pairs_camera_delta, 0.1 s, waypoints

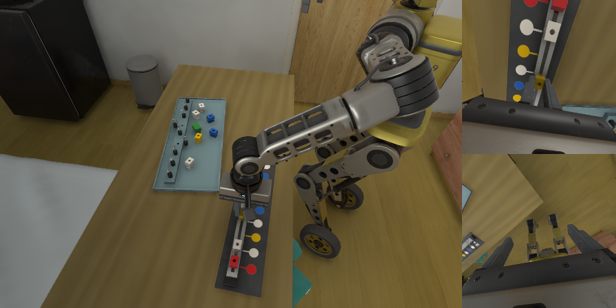R 283 -517 952, -1 68 73, 59 -59 56, 110. L 31 145 693, -1 68 73, -98 -15 13, 17. Base. Camera 641, 1 -68 -73

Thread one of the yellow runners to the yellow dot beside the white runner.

R: position x=+0 y=+0 z=+0 | L: position x=-4 y=+15 z=-14 rotation rx=-0.3 ry=+0.5 rz=+0.8 grip=-17 | base forward=+0 left=+0 turn_left=+0.0
